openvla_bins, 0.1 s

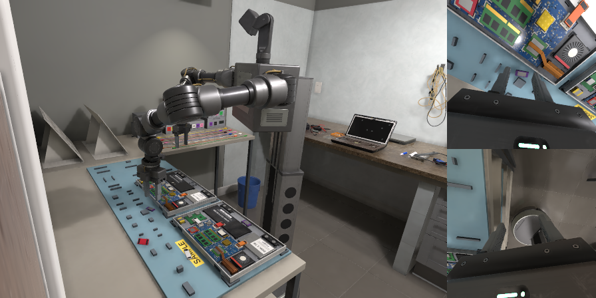R -251 -28 1537, -5 95 32, 51 -25 82, 70. L -280 182 1013, -5 95 32, 87 20 -45, 46. Base. Camera 570, 5 -95 -32

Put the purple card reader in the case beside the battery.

128 128 128 128 128 128 161 127 131 127 128 127 128 106 128 128 128
